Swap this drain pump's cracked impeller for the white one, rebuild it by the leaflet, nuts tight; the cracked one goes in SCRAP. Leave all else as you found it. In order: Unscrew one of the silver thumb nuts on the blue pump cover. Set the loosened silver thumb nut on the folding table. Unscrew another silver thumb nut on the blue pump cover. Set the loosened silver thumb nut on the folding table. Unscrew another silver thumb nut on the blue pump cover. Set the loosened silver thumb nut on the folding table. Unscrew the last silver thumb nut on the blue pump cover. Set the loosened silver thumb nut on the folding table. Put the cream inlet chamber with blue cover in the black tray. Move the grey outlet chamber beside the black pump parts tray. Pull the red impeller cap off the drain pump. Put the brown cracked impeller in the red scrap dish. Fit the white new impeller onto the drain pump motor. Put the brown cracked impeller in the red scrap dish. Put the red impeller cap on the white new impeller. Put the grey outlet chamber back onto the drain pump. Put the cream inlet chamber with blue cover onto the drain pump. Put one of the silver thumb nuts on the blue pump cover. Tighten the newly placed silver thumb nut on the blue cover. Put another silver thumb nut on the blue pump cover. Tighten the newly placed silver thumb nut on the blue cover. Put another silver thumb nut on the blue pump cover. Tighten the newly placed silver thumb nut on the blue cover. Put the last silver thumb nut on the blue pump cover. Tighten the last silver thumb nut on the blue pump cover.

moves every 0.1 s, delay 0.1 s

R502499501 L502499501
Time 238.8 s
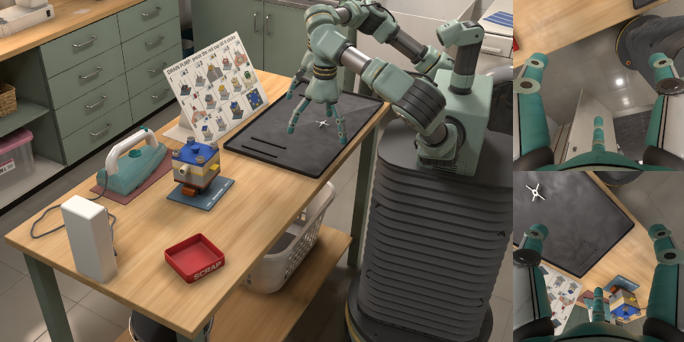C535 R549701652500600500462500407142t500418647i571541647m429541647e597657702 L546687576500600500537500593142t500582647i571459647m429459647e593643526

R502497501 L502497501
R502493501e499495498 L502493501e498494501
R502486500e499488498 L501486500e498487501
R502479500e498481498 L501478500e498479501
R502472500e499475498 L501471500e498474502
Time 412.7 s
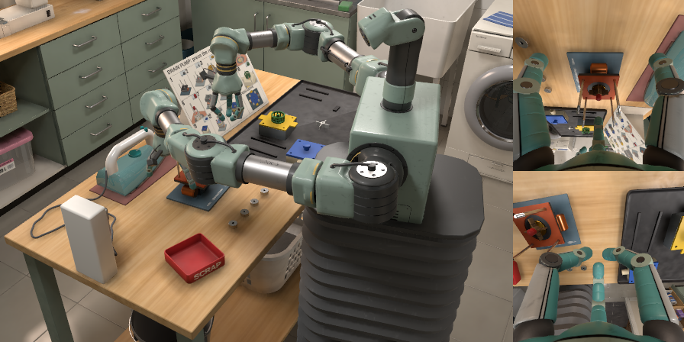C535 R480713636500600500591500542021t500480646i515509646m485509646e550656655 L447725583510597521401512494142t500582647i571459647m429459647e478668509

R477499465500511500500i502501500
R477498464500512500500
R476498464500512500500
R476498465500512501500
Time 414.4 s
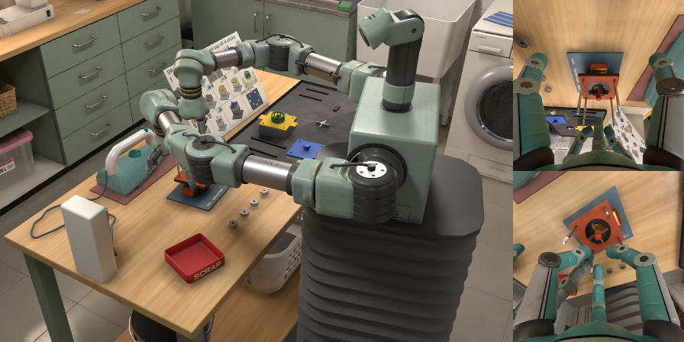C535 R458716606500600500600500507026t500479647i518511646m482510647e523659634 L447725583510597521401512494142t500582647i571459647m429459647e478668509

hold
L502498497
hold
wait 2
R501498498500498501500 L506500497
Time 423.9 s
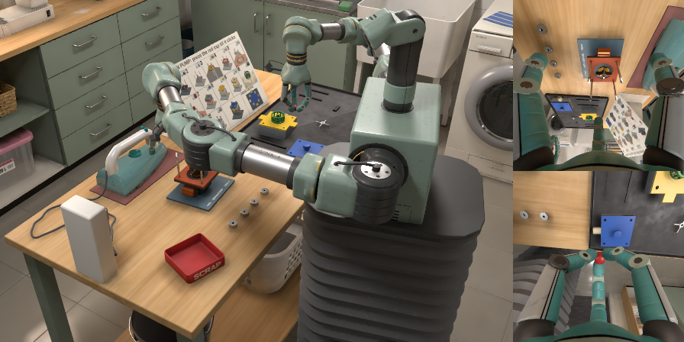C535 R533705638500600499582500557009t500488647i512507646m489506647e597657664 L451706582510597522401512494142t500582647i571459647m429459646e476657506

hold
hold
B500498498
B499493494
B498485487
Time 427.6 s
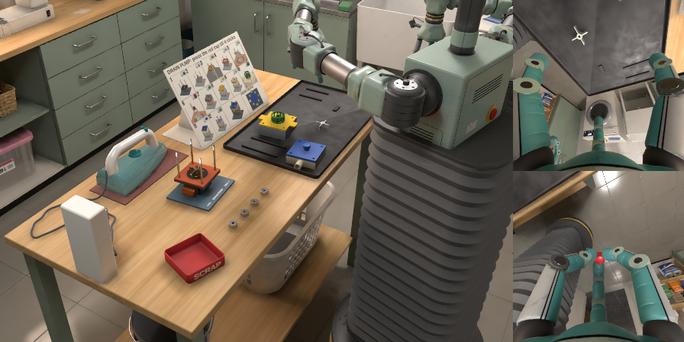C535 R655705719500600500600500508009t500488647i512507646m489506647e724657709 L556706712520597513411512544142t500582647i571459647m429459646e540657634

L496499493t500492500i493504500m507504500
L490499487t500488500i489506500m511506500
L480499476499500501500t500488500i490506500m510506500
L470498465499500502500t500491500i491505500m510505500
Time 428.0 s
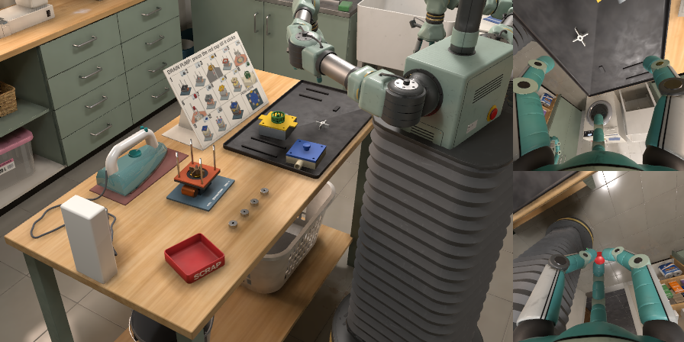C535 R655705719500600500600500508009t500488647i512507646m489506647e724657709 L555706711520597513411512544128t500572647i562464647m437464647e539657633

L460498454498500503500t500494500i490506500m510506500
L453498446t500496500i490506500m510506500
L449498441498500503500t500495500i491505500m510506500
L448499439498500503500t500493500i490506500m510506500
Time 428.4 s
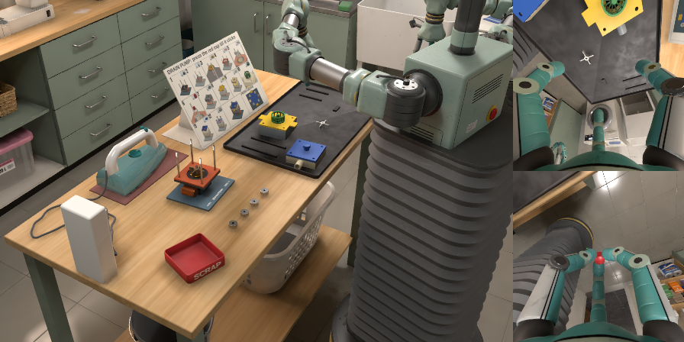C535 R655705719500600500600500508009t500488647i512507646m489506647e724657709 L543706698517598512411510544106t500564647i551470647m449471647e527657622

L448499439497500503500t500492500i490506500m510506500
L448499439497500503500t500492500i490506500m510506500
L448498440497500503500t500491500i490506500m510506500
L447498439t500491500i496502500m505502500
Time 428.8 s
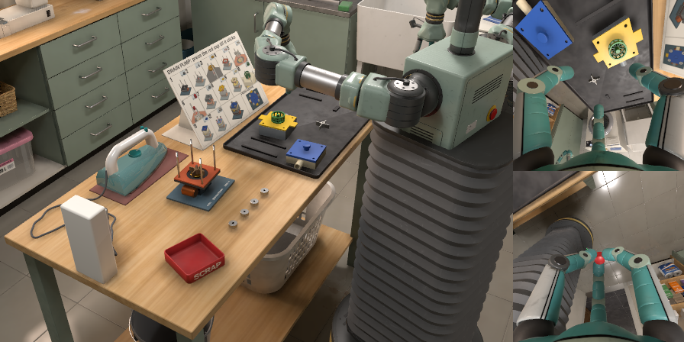C535 R655705719500600500600500508009t500488647i512507646m489506647e724657709 L526706680514599510410508544081t500555647i540477647m461478647e515656606

L447499439498500503500t500492500i495503500m505502500
L447499439498500503500t500489500i496502500
L447499439497500503500t500498499i496502499m504502499
L447498440497500503500t500495499i491505498m509505498e488499454
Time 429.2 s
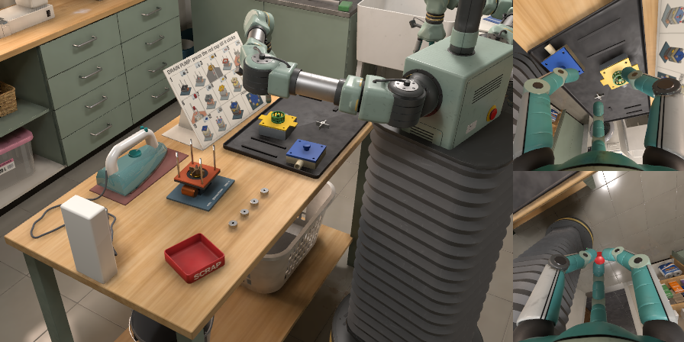C535 R655705719500600500600500508009t500488647i512507646m489506647e724657709 L510706661511599508410506543065t500543647i534480647m466480647e507654588

L447499440497500503500t500499500i499500500m500501500e491498453
L447499440497500503500t500495500i497502500m503502500e493498456
L447499439498500503500t500498500i503498501m496498501
L447498439498500503500t500497500
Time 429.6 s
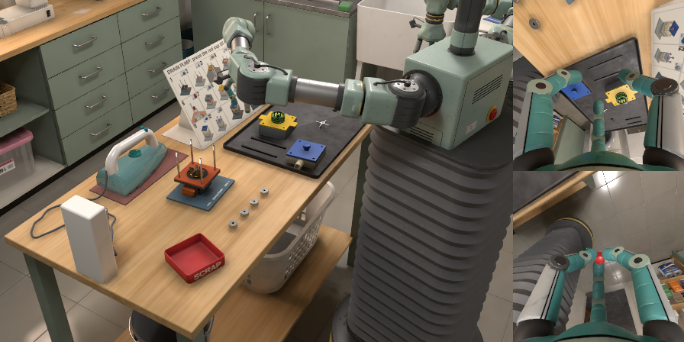C535 R655705719500600500600500508009t500488647i512507646m489506647e724657709 L493706643508600505410505543057t500540647i530482646m470483646e503654573

L448499439498499504500
L448500440497500504500
L447503440i501500500
L448508441497500503500
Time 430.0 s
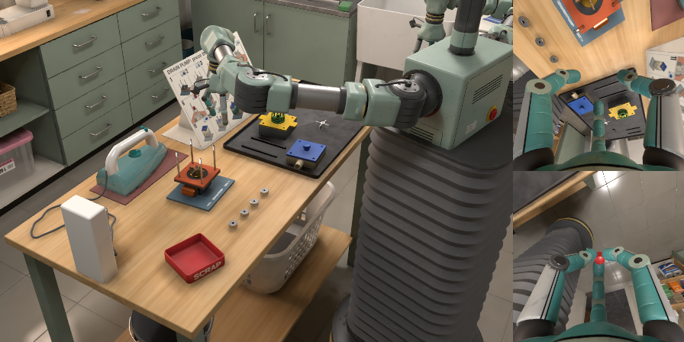C535 R655705719500600500600500508009t500488647i512507646m489506647e724657709 L477706625504600503410502543059t500538646i532481647m467481647e502652559

L451517444498500503500
L457525450498500503500
L467526460
L477522471499500502500
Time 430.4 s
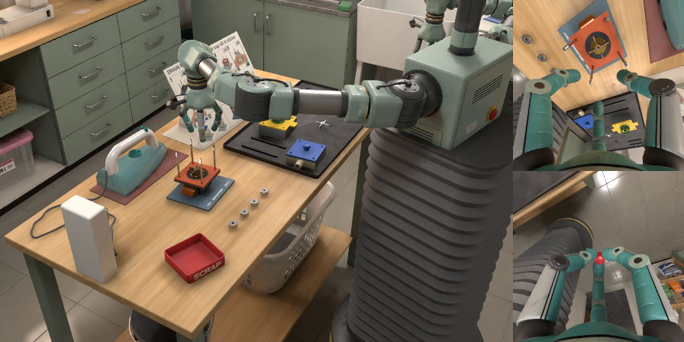C535 R655705719500600500600500508009t500488647i512507646m489506647e724657709 L462711609502600501410501543060t500538646i533481647m467481647e503654551

L487513483
hold
hold
L500499499
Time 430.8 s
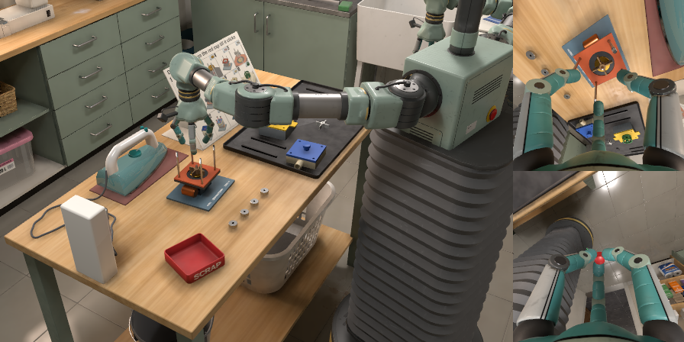C535 R655705719500600500600500508009t500488647i512507646m489506647e724657709 L457716603501600500410500543060t500538646i533481647m467481647e503656549

Rt501505497i490493494
hold
L501499500
L502499503
L503500506
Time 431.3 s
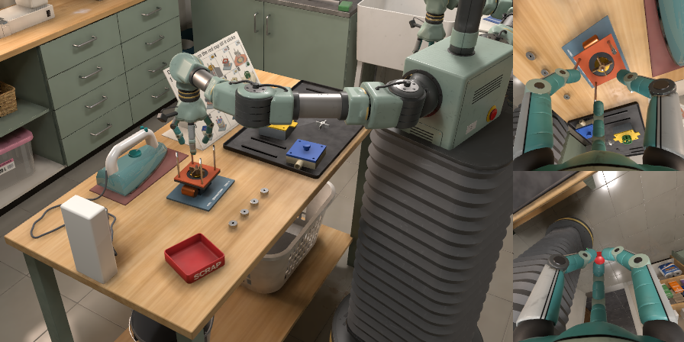C535 R655705719500600500600500508009t500488646i513507646m489506646e724657709 L457716603500600500410500543060t500538646i533481647m467481647e503656549

L503504509
L503511509500501501500
L503521506
L502531503
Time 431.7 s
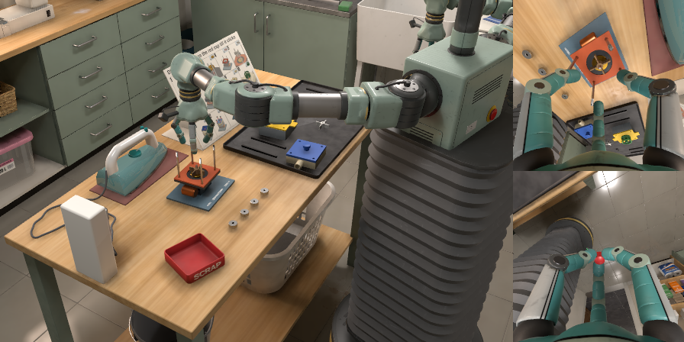C535 R655705719500600500600500508009t500488646i513507646m489506646e724657709 L457718605500600500410500543060t500538646i533481647m467481647e503657551

L502538501
L501542499
L501542499
L501540499500500500500
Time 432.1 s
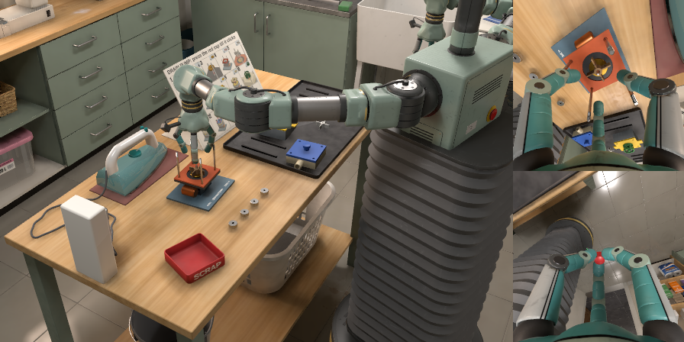C535 R655705719500600500600500508009t500488646i513507646m489506646e724657709 L458728606500600500410500544060t500538646i533481647m467481647e502662551

L501532499
L501523499
L501513499
hold
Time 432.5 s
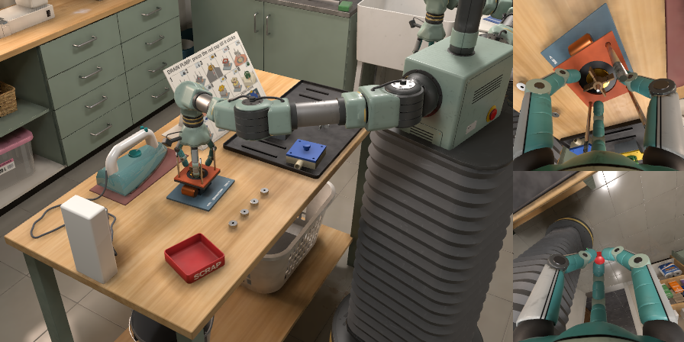C535 R655705719500600500600500508009t500488646i513507646m489506646e724657709 L458739606500600500410500544060t500538646i533481647m467481647e502668553

Rt501505498i489495494
Lt500496500i496502500m504502500
Lt500495500i495503500
Lt500495500m504503500
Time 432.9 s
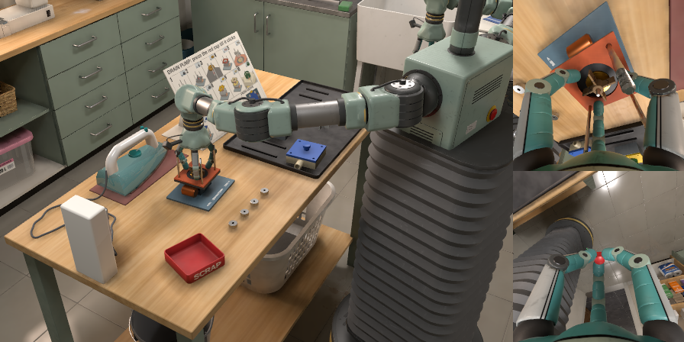C535 R655705719500600500600500508009t500488646i512507646m489506646e724657709 L458741606500600500410500544058t500537647i532482647m468481647e503669553

Lt500495500i495503500m504503500
Lt500495500i495503500m504503500
Lt500495500i495503500m505502500
Lt500501500i495503500m505502500
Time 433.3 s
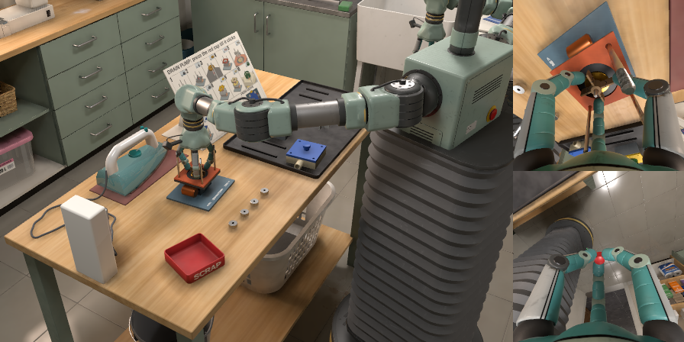C535 R655705719500600500600500508009t500488646i512507646m489506646e724657709 L458741606500600500410500544045t500531647i526485647m473485647e503669553

Lt500501500i495503500m505502500
Li495503500m504503500
Li495503500m504503500
Li495503500m504503500
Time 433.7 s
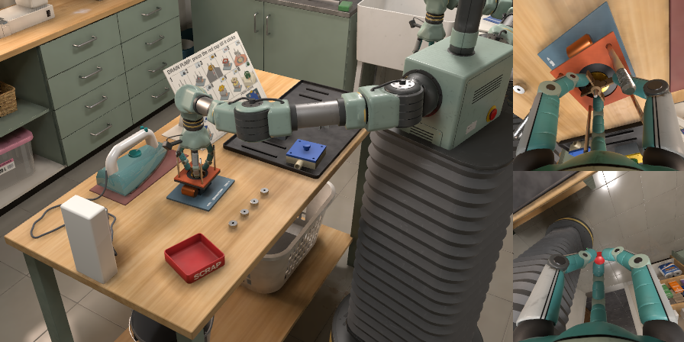C535 R655705719500600500600500508009t500488646i512507646m489506646e724657709 L458741606500600500410500544037t500531647i520488647m478487647e503669553

Li495503500m505503500
Li499500500m505503500
Lm505503499
Li501500499m505503499
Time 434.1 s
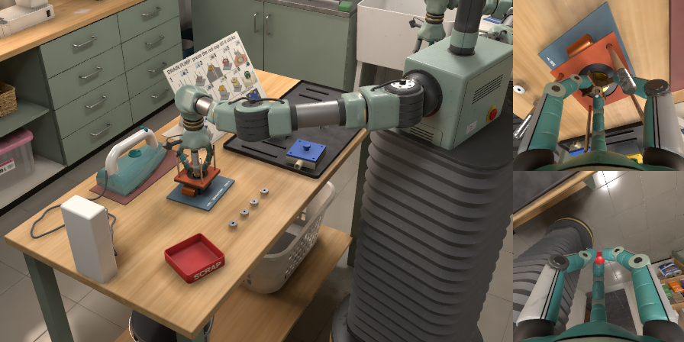C535 R655705719500600500600500508009t500488646i512507646m489506646e724657709 L458741606500600500410500544032t500532647i516490647m482490647e503669553

Lm505504499
Lt500498499i498502499m501501499
Lt500493498i493504497m505504497
Lt500489497i488507495m510507494
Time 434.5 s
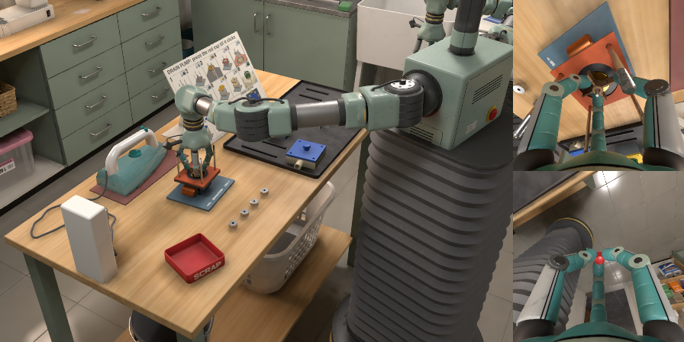C535 R655705719500600500600500508009t500488646i512507646m489506646e724657709 L458741606500600500410500544030t500533647i517490647m486491647e503669553

Lt500487496i487508493m513509492
Lt500487496i491508495m510509494
hold
hold
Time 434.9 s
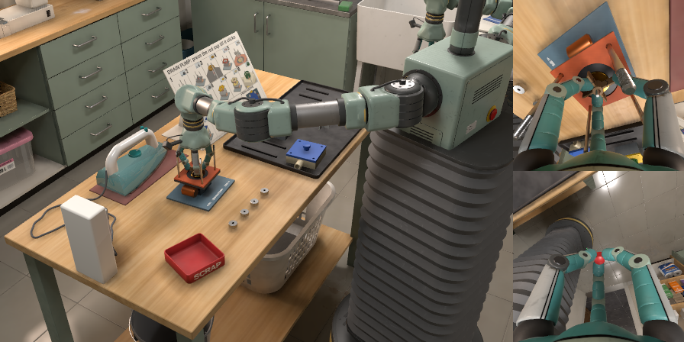C535 R655705719500600500600500508009t500488646i512507646m489506646e724657709 L458741606500600500410500544024t500531647i512492645m489492645e503669553

Li492508495
hold
L502498501
Lm508509495
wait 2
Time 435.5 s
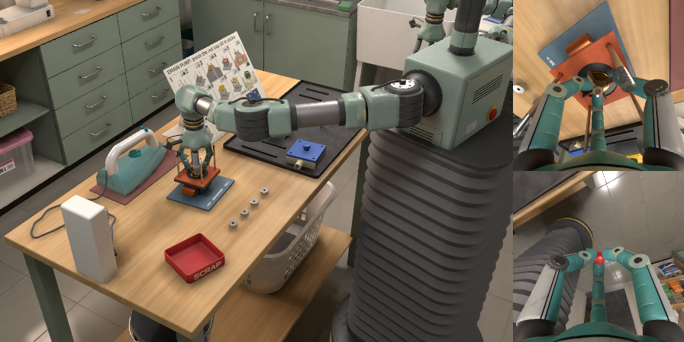C535 R655705719500600500600500508009t500488646i512507646m489506646e724657709 L458741606500600500410500544024t500531647i512492645m489492645e503669553

hold
L501494500i493509495m507510494
L501488500
L501477500
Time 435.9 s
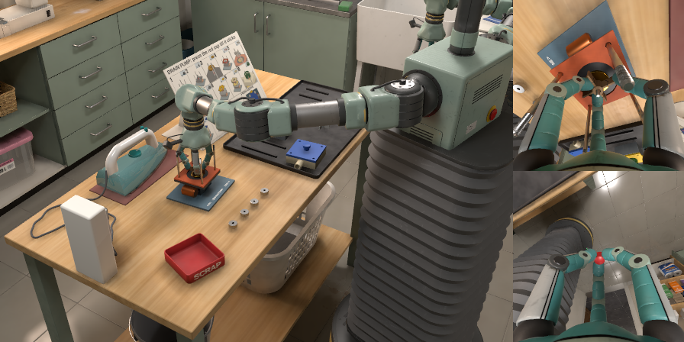C535 R655705719500600500600500508009t500488646i512507646m489506646e724657709 L458741607500600500410500544024t500532647i512492645m489492645e503669553

L501467500
L501458499m506510495
L501454499
L501453499
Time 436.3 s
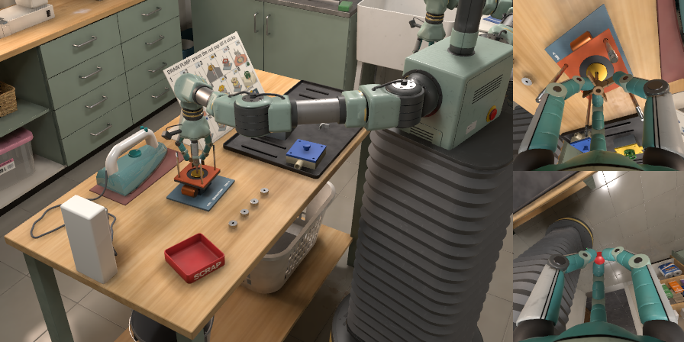C535 R655705719500600500600500508009t500488646i512507646m489506646e724657709 L458731607500600500410500544024t500532647i512492645m489492645e502665552

L501455499
L501463499
L502472499t500486495i494509496m505509496
L502483499
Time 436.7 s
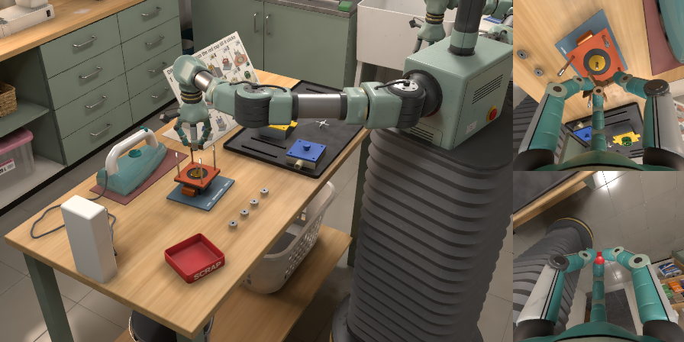C535 R655705719500600500600500508009t500488646i512507646m489506646e724657709 L458719607500600500410500544023t500532647i512493645m489493645e502658551

hold
L501496499
hold
hold
L501495494
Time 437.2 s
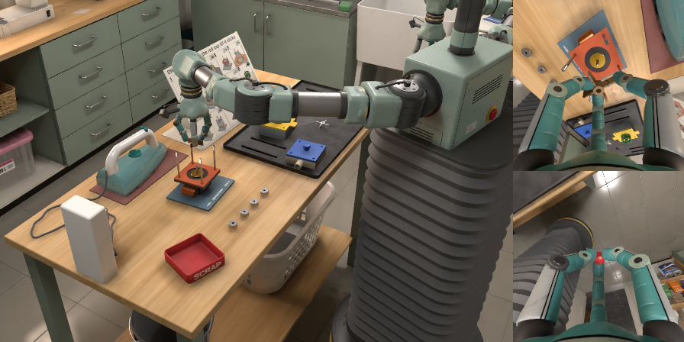C535 R655705719500600500600500508009t500488646i512507646m489506646e724657709 L458716607500600500410500544024t500532647i512493645m489493645e503656551

L501491487i495509496m505510496
L502489473
L502490459
L503493444
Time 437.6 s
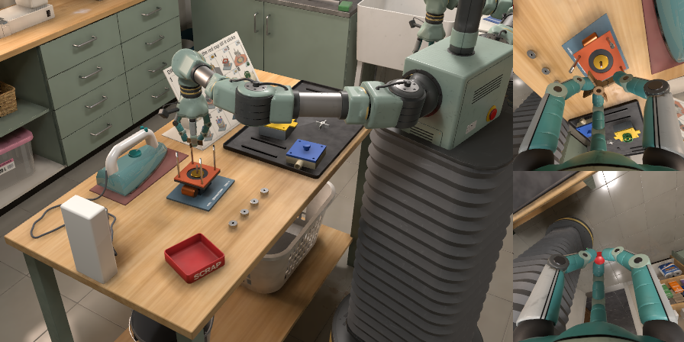C535 R655705719500600500600500508009t500488646i512507646m489506646e724657709 L458714603500600500410500544024t500532647i512493645m489493645e503655549

L503496433
L503499426t500485495i496509497m504509496
L504502423
L504508422
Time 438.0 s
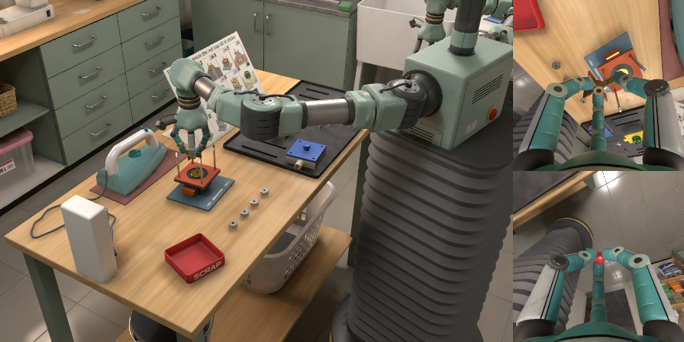C535 R655705719500600500600500508009t500488646i512507646m489506646e724657709 L458713583499600500410499544024t500532647i512493645m489493645e506656533

L504516422
L504527422
L504538422
L504547423
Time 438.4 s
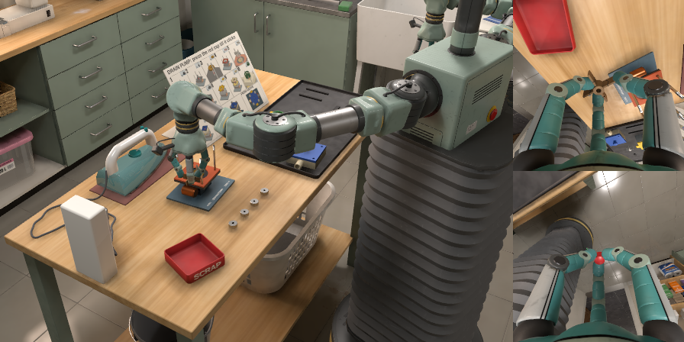C535 R655705719500600500600500508009t500488646i512507646m489506646e724657709 L459718559500600500410500544024t500532647i512493646m489493645e513659516

L504551424
L504549429
L503543437
Rt501506498i491494495m506497497 L503532452
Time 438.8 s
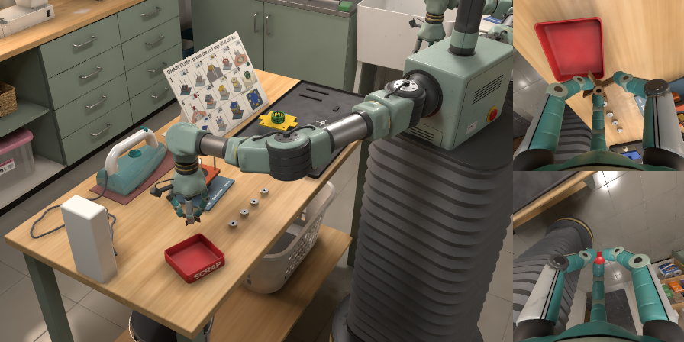C535 R655705719500600500600500508009t500488646i512507646m489506647e724657709 L460734536500600500410500544024t500532647i512493646m489493645e521663504

L502522466
L502512481
hold
hold
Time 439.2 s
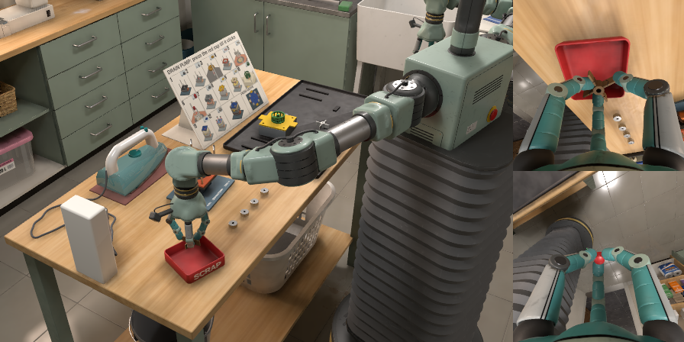C535 R655705719500600500600500508009t500488647i512507646m489506646e724657709 L460741526500600500410500544024t500532647i512493646m489493645e524664500

hold
hold
L504502499
L506507499
L506516499
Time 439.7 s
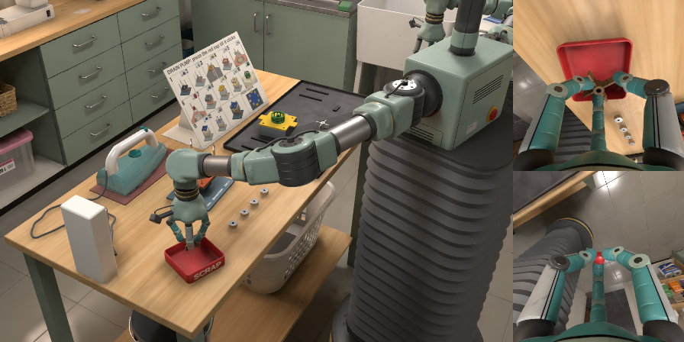C535 R655705719500600500600500508009t500488647i512507646m489506646e724657709 L461742525500600500410500544024t500532647i512493646m489493645e524664500

L505524499
L503530500
L502532499
L501527500
